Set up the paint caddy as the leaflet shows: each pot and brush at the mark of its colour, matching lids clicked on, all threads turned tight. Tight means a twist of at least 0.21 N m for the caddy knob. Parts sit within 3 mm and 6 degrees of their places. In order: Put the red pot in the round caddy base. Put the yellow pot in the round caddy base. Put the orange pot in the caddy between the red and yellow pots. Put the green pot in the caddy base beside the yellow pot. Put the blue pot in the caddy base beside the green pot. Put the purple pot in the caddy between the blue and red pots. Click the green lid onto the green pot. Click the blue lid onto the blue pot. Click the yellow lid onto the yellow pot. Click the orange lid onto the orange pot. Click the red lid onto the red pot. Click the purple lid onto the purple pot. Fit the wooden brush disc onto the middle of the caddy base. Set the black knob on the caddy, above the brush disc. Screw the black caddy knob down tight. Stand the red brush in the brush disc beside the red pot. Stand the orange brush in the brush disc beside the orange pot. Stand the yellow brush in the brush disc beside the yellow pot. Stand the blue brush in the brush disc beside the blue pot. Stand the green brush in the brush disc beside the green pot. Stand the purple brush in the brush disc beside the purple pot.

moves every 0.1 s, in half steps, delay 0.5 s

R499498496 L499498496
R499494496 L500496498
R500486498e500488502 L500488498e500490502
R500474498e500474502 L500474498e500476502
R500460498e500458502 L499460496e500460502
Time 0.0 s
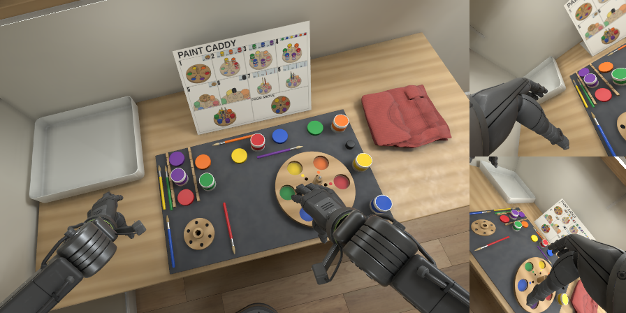C566 R524647278500600500454500589080t513490603i518589604m503590605r489590602l476588586e586608202 L418663284500600500546500411081t513510603i518411604m503410605r489410602l476412586e385610201

R499446496e500450502 L499446496e500450500
R499434496e498446502 L499436496e502444500
R499434496e498446502 L499434496e502444500
R499440496e498446502 L500440498e502446500
R499444496e500446502 L498444498e500448502
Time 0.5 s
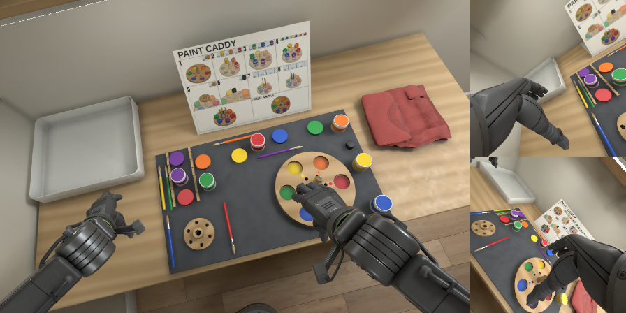C566 R524645279500600500454500589080t513490603i518589604m503590605r489590602l476588586e586606202 L418661284500600500546500411081t513510603i518411604m503410605r489410602l476412586e385608201

R500446498e500446502 L498446498e500448502
R498446498e500446502 L499444496e500448500
R497448496e498448502 L499448496e500450500
R499448496e500450502 L499448496e500450500
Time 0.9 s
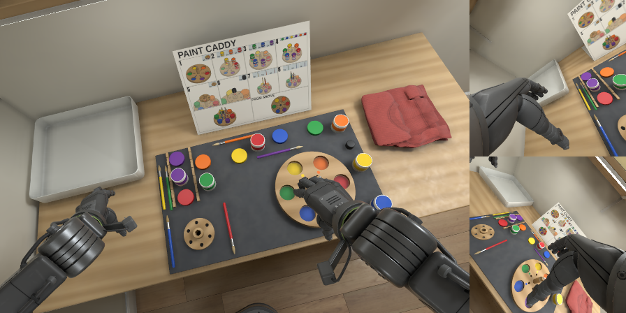C566 R524635278500600500454500589080t513490603i518589604m503590605r489590602l476588586e586597202 L418651284500600500546500411081t513510603i518411604m503410605r489410602l476412586e385599201

R499446496e500450502 L499448496e500450502
R500446498e500448502 L500446498e500450502
R500448498e500448502 L500448498e500450502
R499448496e500448502 L500448498e500450502
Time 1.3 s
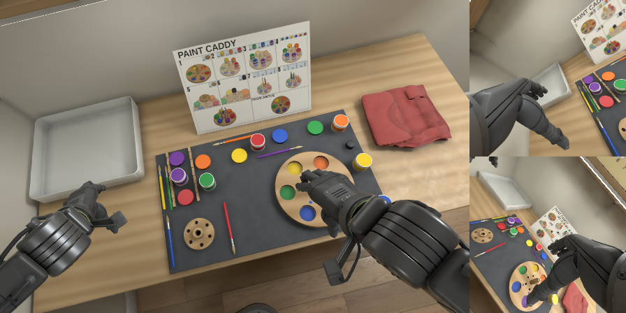C566 R524626278500600500454500589080t513490603i518589604m503590605r489590602l476588586e586588202 L418642284500600500546500411081t513510603i518411604m503410605r489410602l476412586e385590201

R499448496e500448502 L499448496e500448502
R499446496e500446502 L499446496e500448500
R499448496e500446502 L499448496e500448502
R499456496e500446502 L499456496e500450502
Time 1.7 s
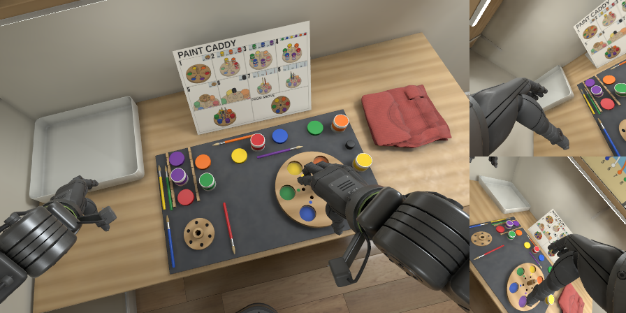C566 R524617278500600500454500589080t513490603i518589604m503590605r489590602l476588586e586579202 L418633284500600500546500411081t513510603i518411604m503410605r489410602l476412586e385581201

R497468496e500458502 L497468496e500462502
hold
hold
R500496498
